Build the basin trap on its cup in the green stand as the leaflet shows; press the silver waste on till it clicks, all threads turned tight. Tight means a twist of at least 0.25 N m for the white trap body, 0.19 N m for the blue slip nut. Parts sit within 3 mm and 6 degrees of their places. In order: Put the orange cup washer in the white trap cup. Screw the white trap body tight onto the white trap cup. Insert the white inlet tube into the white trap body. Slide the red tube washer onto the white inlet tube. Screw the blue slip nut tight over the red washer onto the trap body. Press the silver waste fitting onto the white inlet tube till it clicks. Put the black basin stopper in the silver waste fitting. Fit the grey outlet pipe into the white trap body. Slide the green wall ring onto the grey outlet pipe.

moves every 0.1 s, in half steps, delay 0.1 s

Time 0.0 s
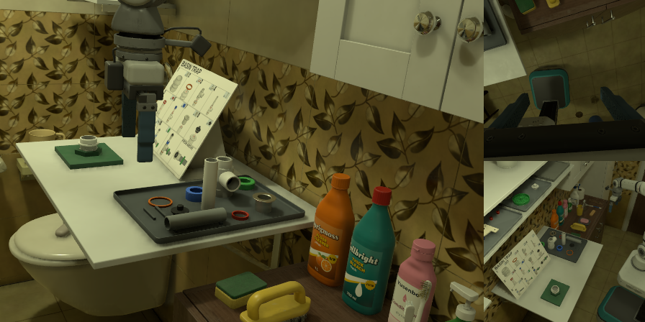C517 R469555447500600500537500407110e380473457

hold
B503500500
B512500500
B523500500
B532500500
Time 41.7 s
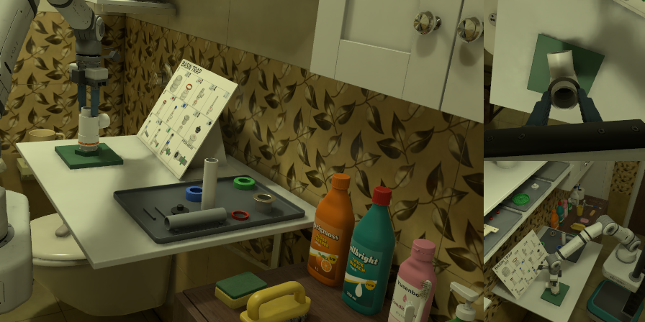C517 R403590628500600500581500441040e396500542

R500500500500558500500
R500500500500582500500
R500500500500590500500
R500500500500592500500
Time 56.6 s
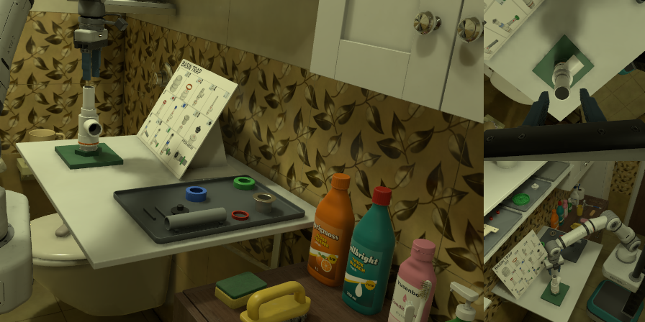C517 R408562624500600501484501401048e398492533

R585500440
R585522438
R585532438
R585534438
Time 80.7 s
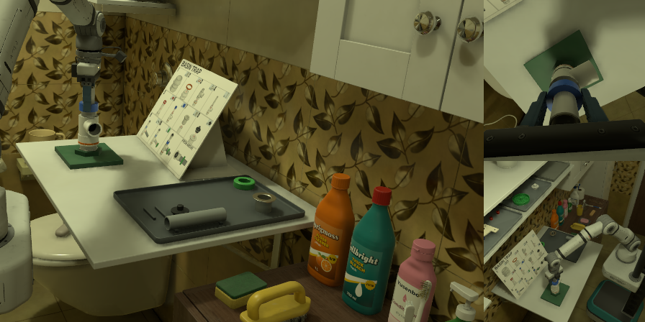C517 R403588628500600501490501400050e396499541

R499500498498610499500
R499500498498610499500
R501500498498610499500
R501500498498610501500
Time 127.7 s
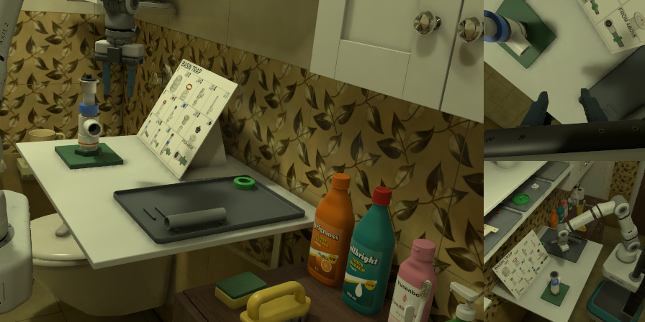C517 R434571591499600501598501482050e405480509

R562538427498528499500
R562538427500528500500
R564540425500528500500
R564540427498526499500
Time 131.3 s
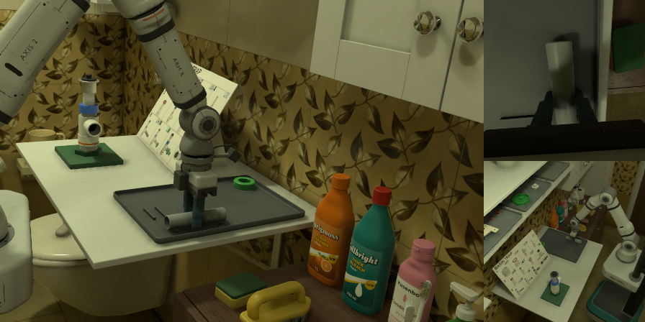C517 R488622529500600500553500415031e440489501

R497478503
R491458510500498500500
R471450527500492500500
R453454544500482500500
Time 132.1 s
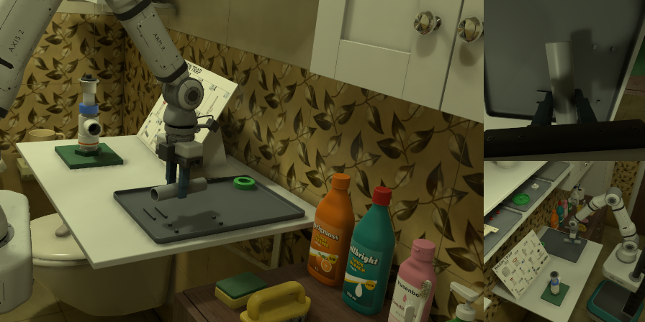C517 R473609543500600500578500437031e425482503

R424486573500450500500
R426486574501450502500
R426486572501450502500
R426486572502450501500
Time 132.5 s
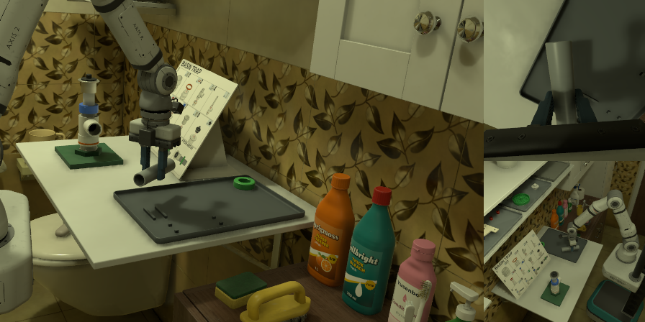C517 R457606559500600500596500471031e417482508

R426486572502450501500
R426486572499452502500
R426486574499452502500
R426486572502450501500
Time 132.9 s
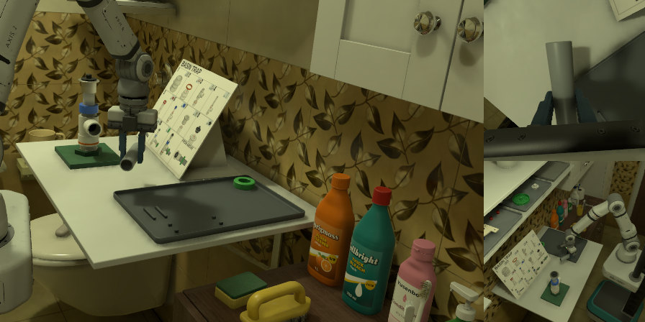C517 R441603575500600499600500508031e410483515

R427488570502450501500
R432488567500454500500
R446490555499464502500
R462494537501476502500
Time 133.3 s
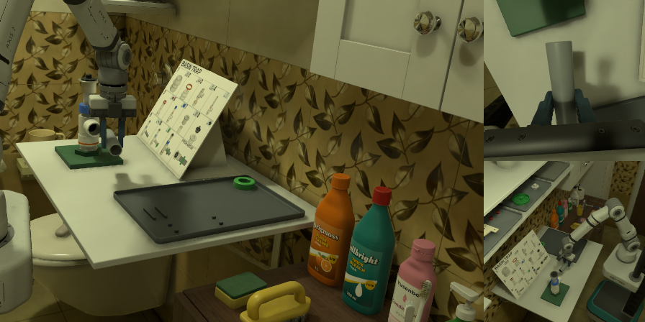C517 R426601590501600499590500543031e405485521

R483496516502488501500
R494498505
hold
hold
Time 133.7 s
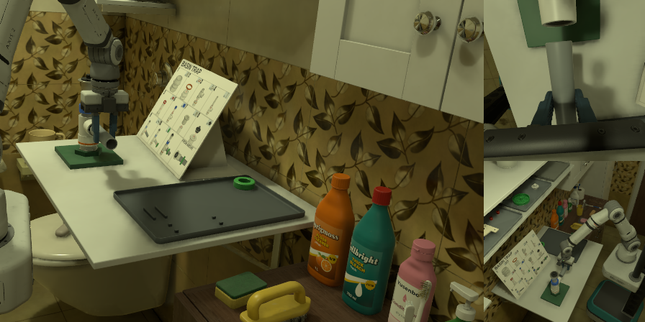C517 R422600594500600500587500550031e404486522

R497504511
R492508521
R489506522
R491500516500498500500
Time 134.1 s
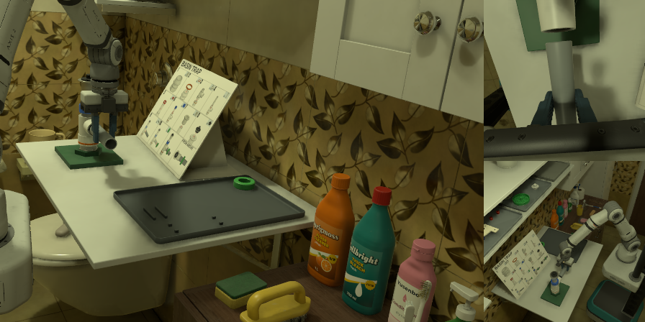C517 R421601597500600500587500550031e403487525

R492498512
R493500510
R496500507
hold
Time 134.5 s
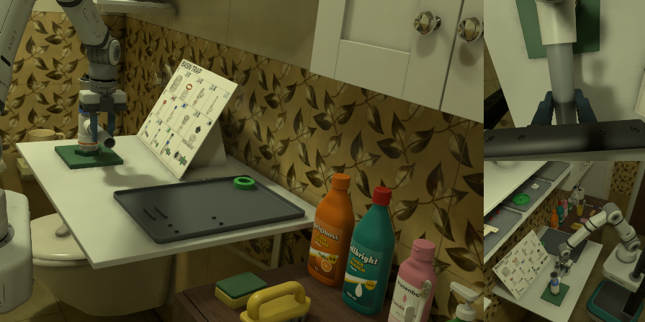C517 R420601599500600500586500550031e403488526

hold
R493498510
R485500521
R484500525
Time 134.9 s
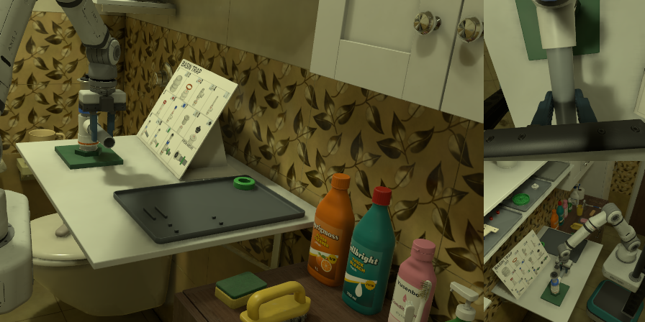C517 R419601601500600500586500550031e402489528

R487500521
R491500516
R492498512
R494498507
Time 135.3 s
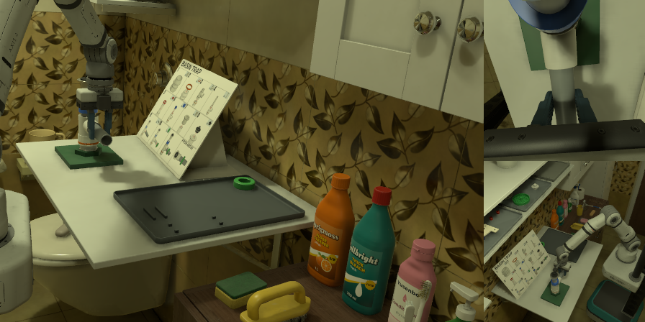C517 R416601605500600500586500551031e402491530

hold
hold
R499500502
hold
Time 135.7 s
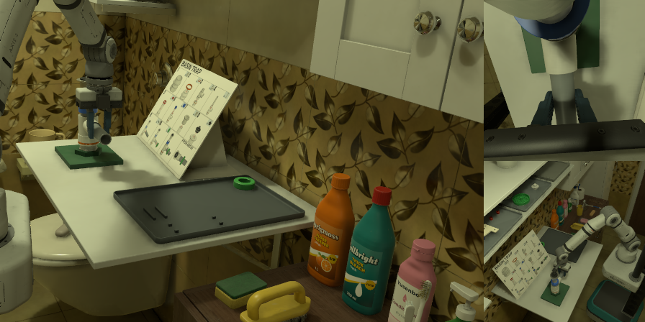C517 R416601606500600500586500551031e402491531

hold
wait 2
R498500501500500500516
hold
hold
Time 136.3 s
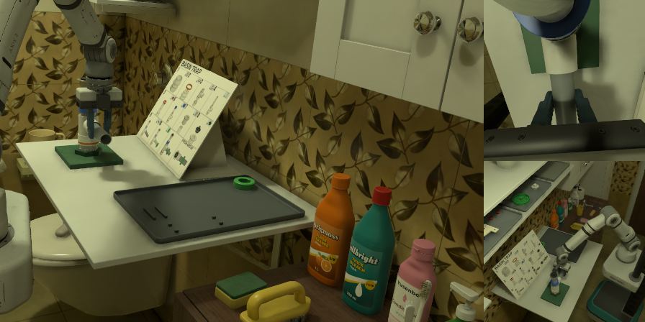C517 R416601606500600500586500550034e402491531

hold
hold
hold
hold
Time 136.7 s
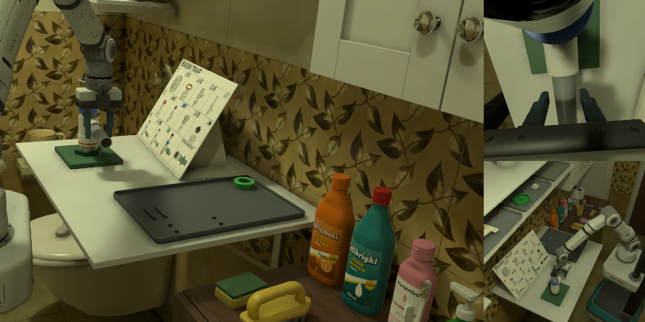C517 R416601606500600500586500551047e402491531

hold
hold
R500474500
R500446500
R500418500
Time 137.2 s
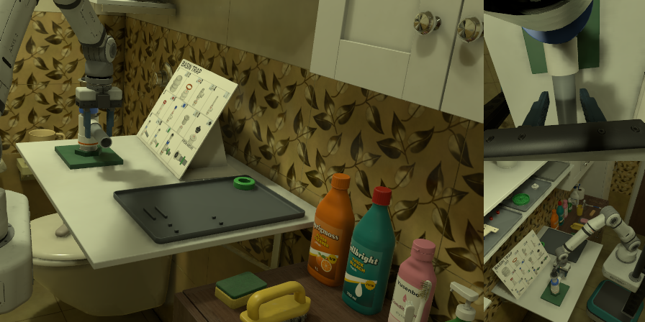C517 R416597606500600500586500551047e401489528

R502400501
R502390501
R506390500500502500460
R523398499498506499460
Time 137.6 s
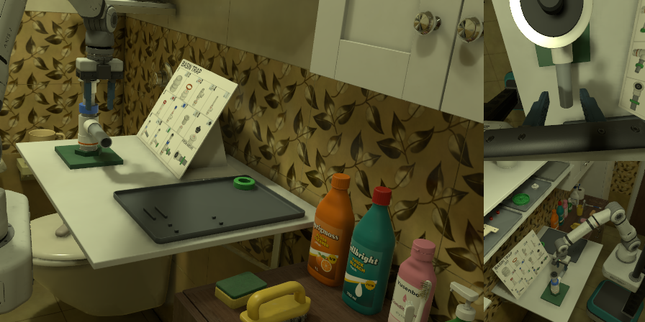C517 R416576606500600500586500550047e400484520

R547410495498516499460
R577436494500540500460
R598464492500564500466
R609488493500570500500
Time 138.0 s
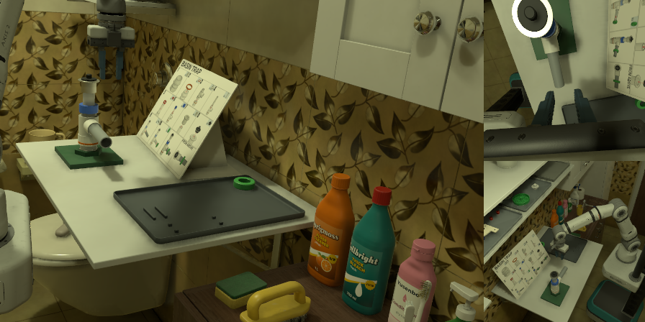C517 R428558605500600500595500531021e405483518

R611500491500566500500
R612504490500562500500
R610504489500562500500
R609504491498562499500
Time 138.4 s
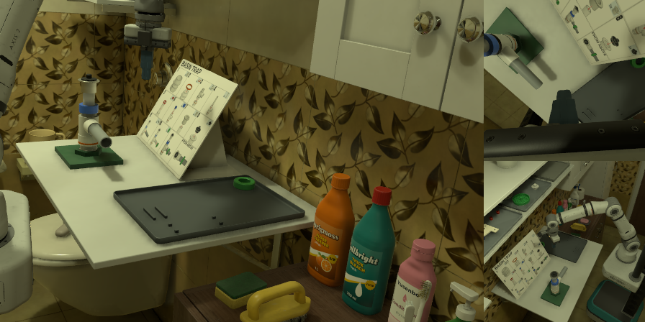C517 R452558602499600500598501481000e415487520

R611504491499562498500
R612504490501562498500
R610504489501562498500
R610504489500562500500
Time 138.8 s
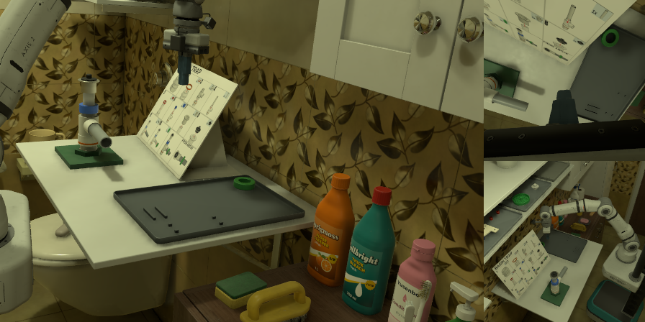C517 R476559600499600500579501438000e427494524

R611504491501562498500
R611506491501562498500
R607512490500562500500
R597534491500558500500
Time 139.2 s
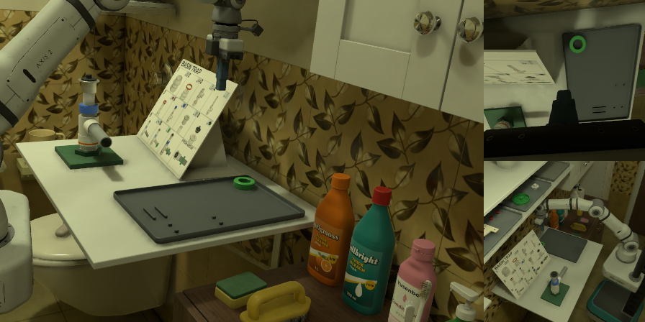C517 R500560597499600500542500409000e442507529

R583560494499550498500
R551584497499528498500
R521600498
R504606499
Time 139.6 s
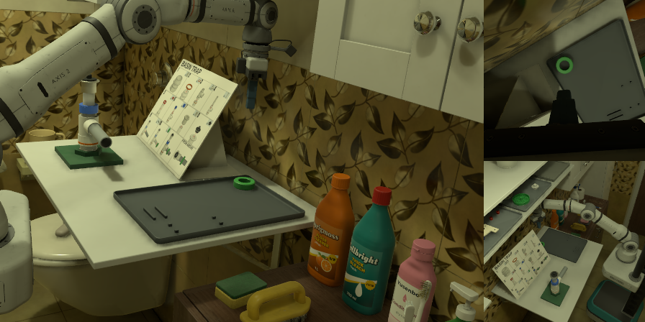C517 R516575596499600500513500401000e450517531

R501610498
R498610499
R498602499
R498582499
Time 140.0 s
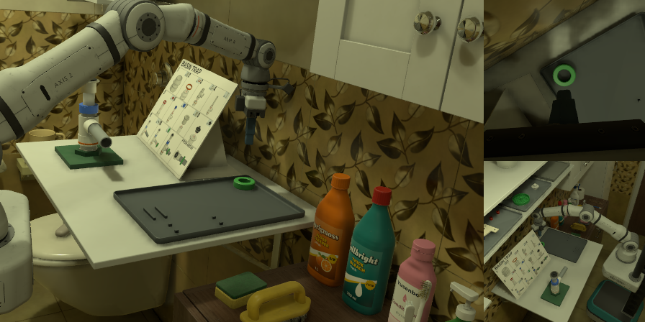C517 R516598596500600499514500401000e452521533

R498556499
R498528499
hold
hold
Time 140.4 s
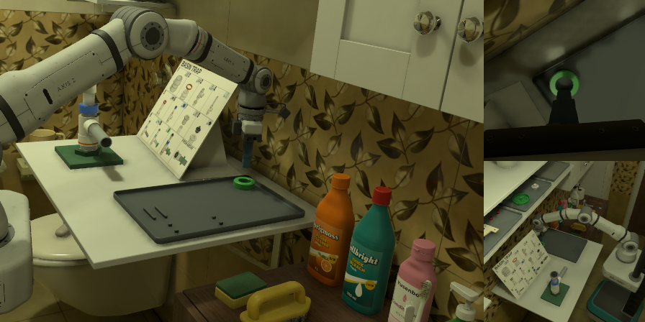C517 R516609596500600500514500401000e453523534

R500498500500502500500
hold
R500510500
R501530498
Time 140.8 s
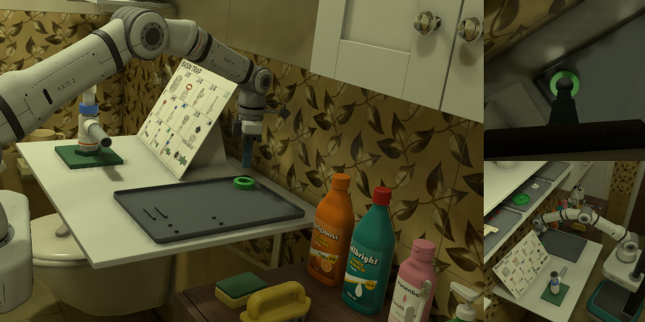C517 R516610596500600500513500401000e453524534

R501542498
R501542498
R499534496
R498524491
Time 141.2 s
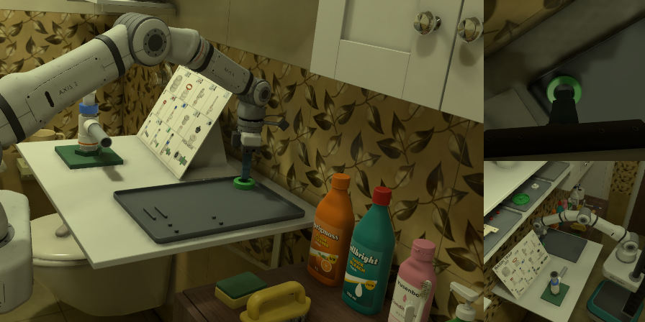C517 R516618596500600500513500401000e454527535

R498516485
R496506478
R497498476
R498494479
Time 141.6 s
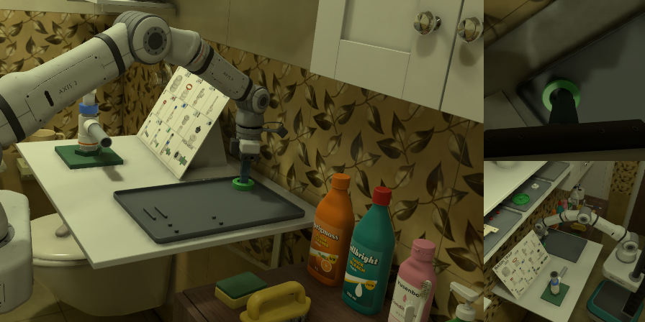C517 R515620592500600500513500401000e454524533

R498488485
R498476493
R499466498501500498540
R500466500502500494540
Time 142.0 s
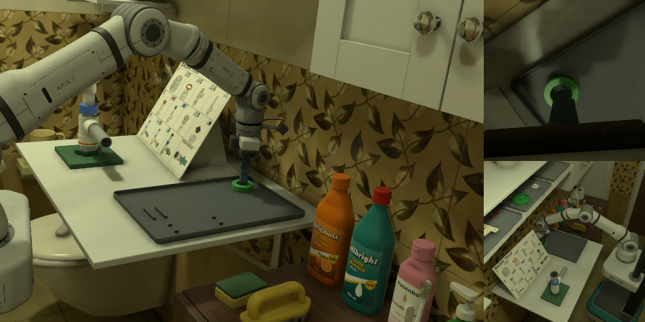C517 R515616589500600500513500401000e453520531

R501472502503500482540
R502480501503500468540
R502482501506500458540
R502482501507498454540
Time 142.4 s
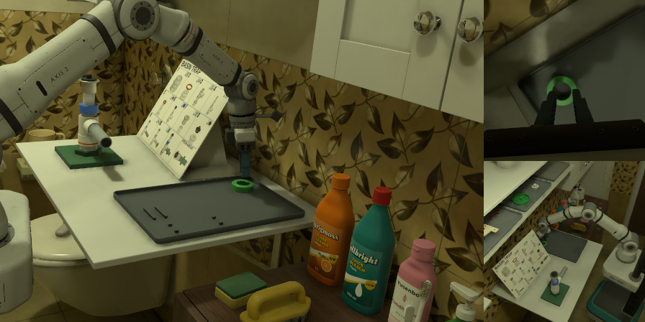C517 R516611590517598502513500401029e449514530

R500482500507498456540
R499484502506500460533
R499488502504500472500
hold
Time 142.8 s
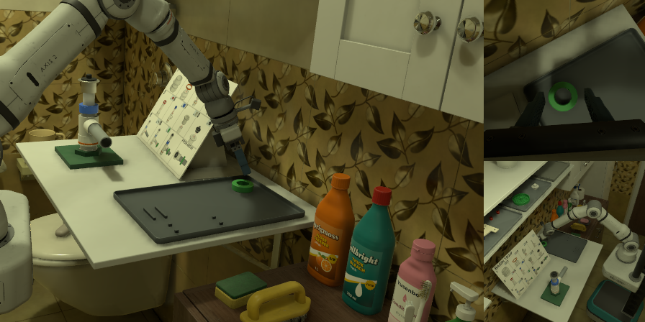C517 R516608590548587507514500401069e438504528

hold
hold
R500500500501500498500
hold
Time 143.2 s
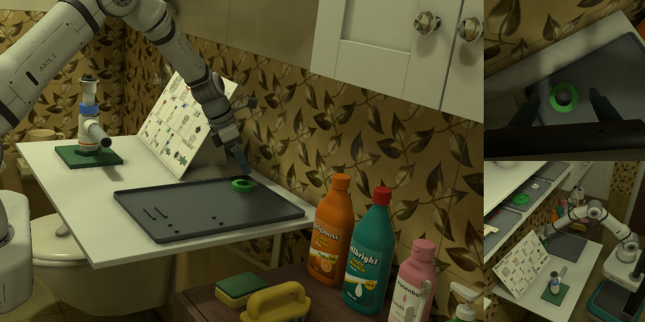C517 R516608590549587507513500401075e438504528

R500498500500500500500
R499508502
R501524502
R501540504
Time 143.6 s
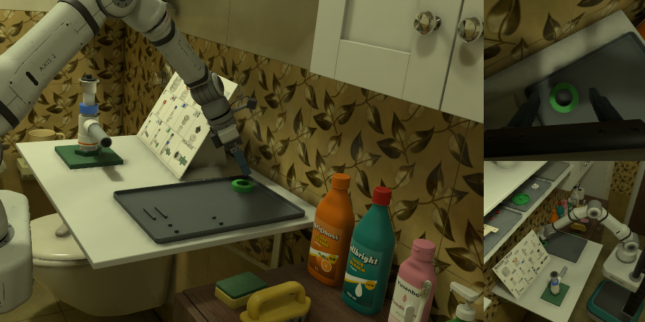C517 R516610590549587507513500401075e439505529

R501546504
R499542502
R500536500
R500524500
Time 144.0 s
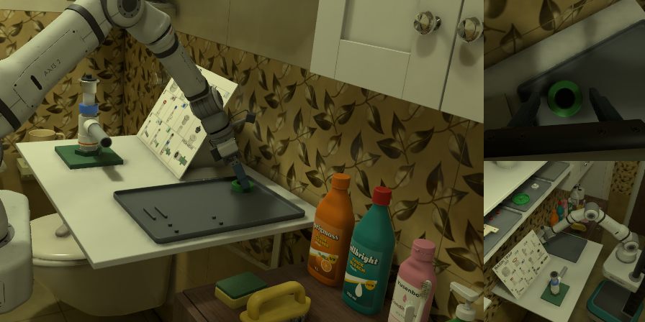C517 R516619591549587507513500401075e441510532

R500510500
hold
hold
hold
R500500500500500500470
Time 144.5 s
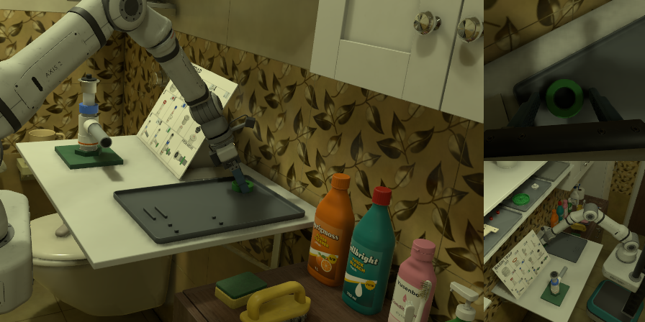C517 R516621591549587507513500401075e442510533

hold
hold
hold
hold
hold
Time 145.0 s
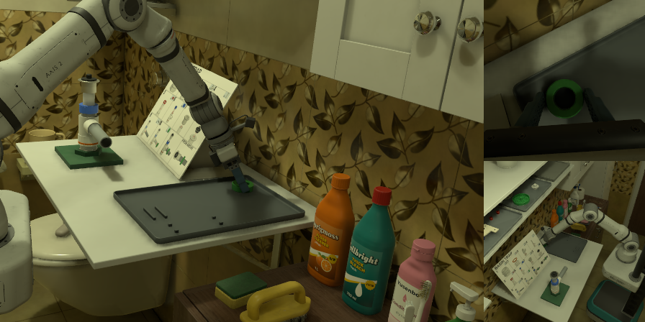C517 R516621591549587507513500401057e442510533

R500496500
R500476500
R500452500
R500424500
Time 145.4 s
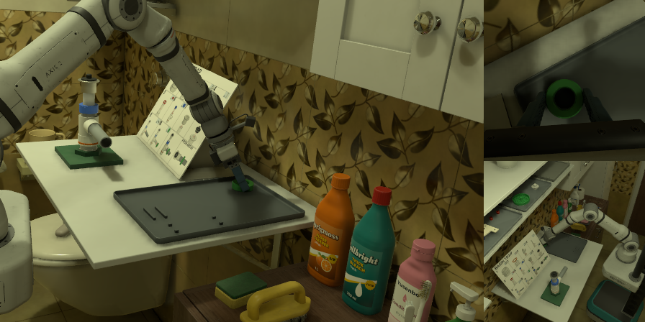C517 R516617591549587507513500401057e440508531

R500406500
R498396499
R492398498
R476412497
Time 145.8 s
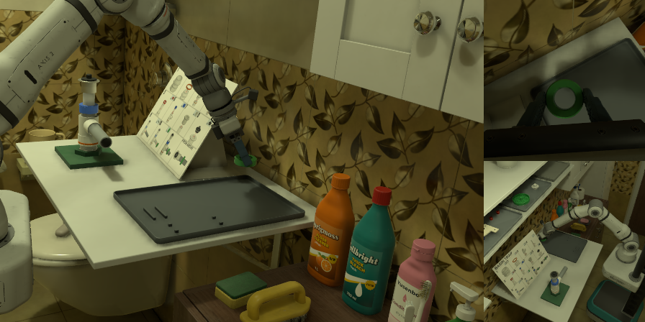C517 R516597591549587507514500401057e435499525

R460432494501504504500
R448460493508514521500
R442488493518522539500
R433506493522526546500
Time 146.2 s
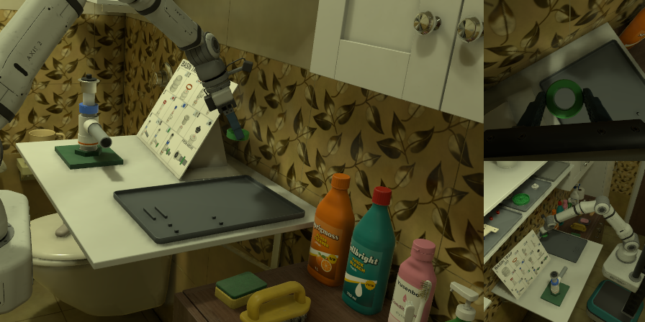C517 R506585590541591508507506400057e430492519

R421514493521528548500
R409520491523528549500
R405524490523528549500
R403524490522530551500
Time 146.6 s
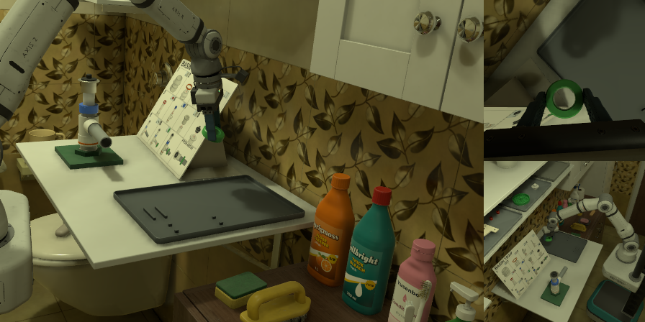C517 R489588589510597520482521404057e428489514

R400524491522530551500
R400524491523528549500
R403522490523528549500
R402520492522530551500
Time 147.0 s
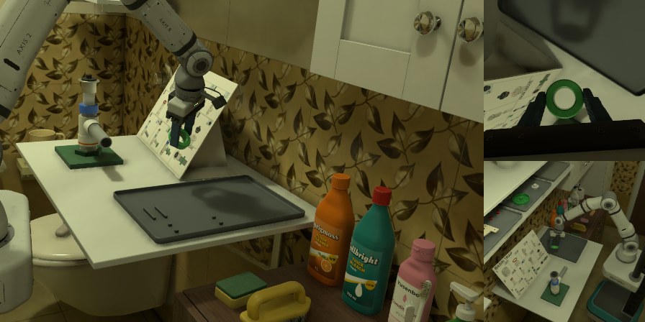C517 R467593587482591537454526415057e426486510

R402520492522530551500
R404520492522528551500
R405518490522528551500
R407518491523530549500
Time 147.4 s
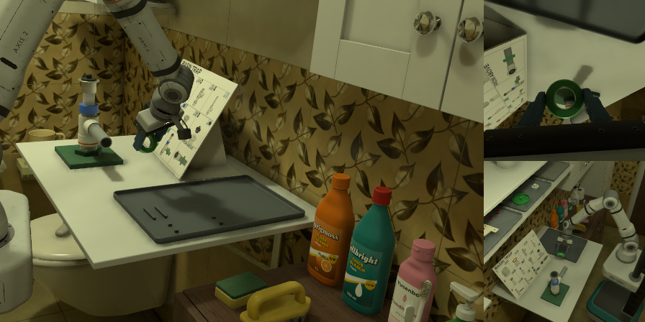C517 R446597586462572558429517432057e426485509

R412516493522528546500
R431512494518522539500
R452510494512516529500
R474504496506508514500
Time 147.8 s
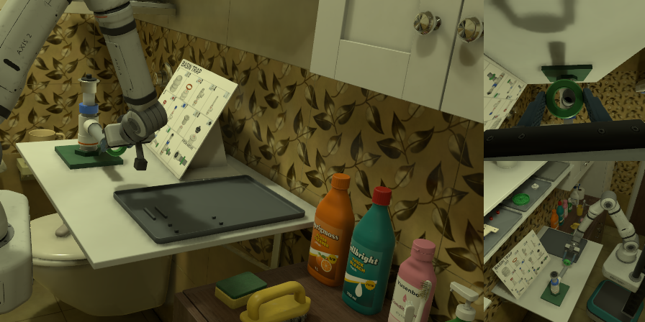C517 R430600585456549575415502448057e429488512

R490502497503502505500
hold
hold
R497502516
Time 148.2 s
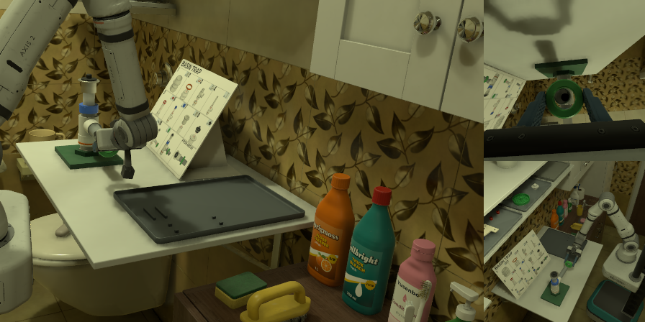C517 R427600585455545577414500450057e429489513

R493504529502500501500
R489502528
R489500522
R491498516
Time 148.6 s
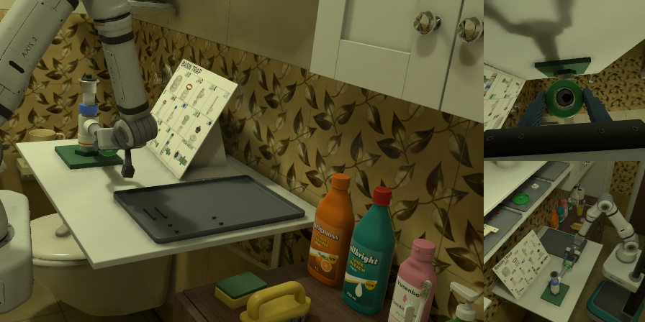C517 R426601590455545577414500450057e428490517

R492500512
hold
hold
R500498500
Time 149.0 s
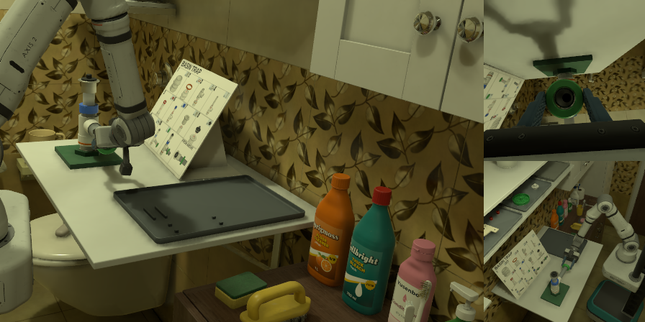C517 R425601592455545577414500450057e427490517

hold
hold
hold
R491498516
R480498534
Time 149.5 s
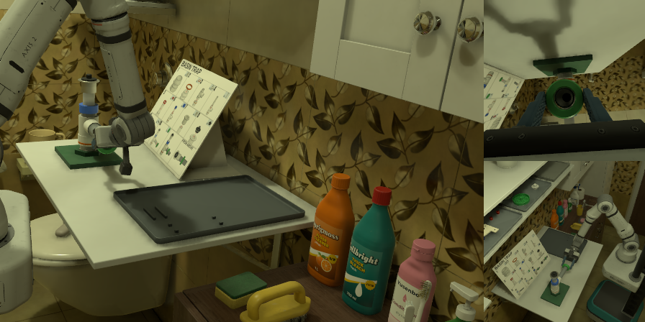C517 R424600593455545577414500450057e427490518

R472498544
R474496544
R475496541
R479496535
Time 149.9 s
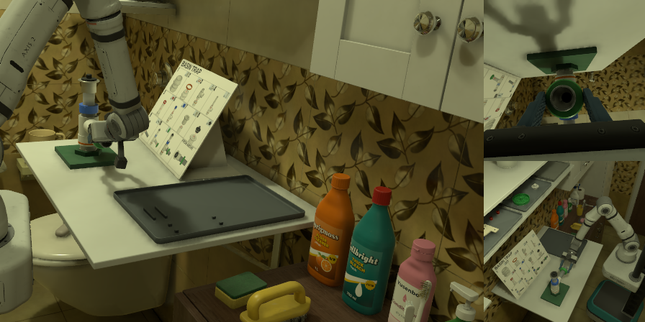C517 R419600603455545577414500450057e423491523

R486498519
R496500505
hold
hold
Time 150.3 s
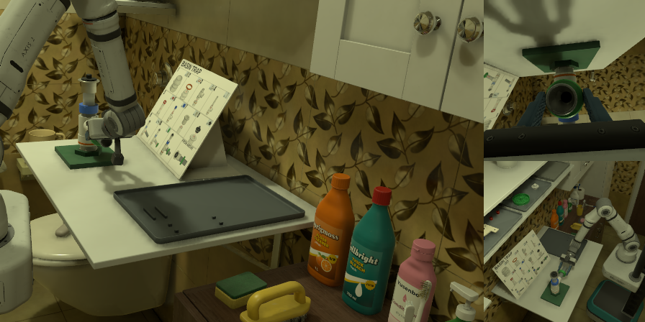C517 R417600606455545577414500450057e422492524

R500498500500500500516
hold
hold
hold
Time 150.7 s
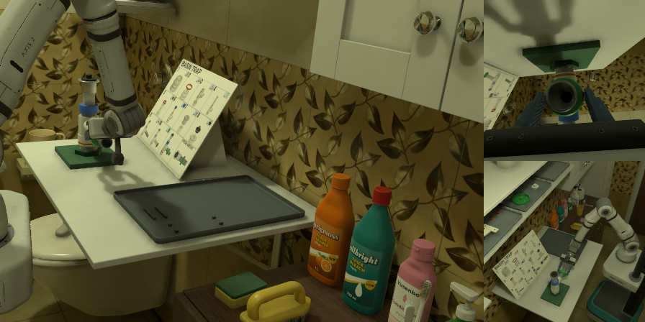C517 R417600606455545577414500450070e422491524

hold
hold
hold
hold
R504482495
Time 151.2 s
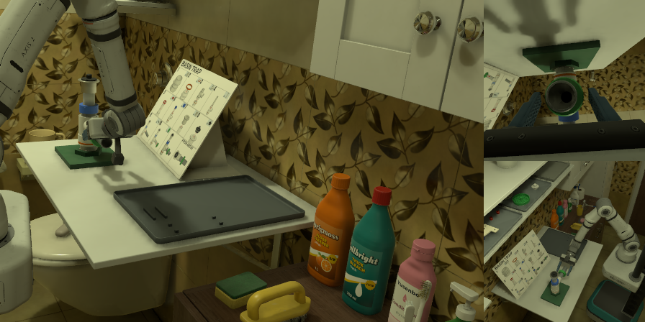C517 R417600606455545577414500450073e422491524

R507462490
R511438483
R513422477
R514414475
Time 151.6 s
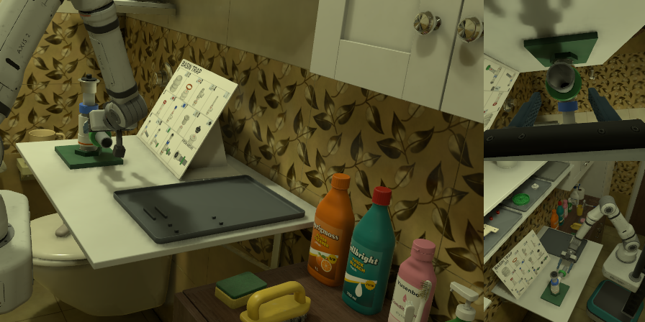C517 R419590603455545577413500450073e418484514

R513418477
R511438484
R507458490
R504478495
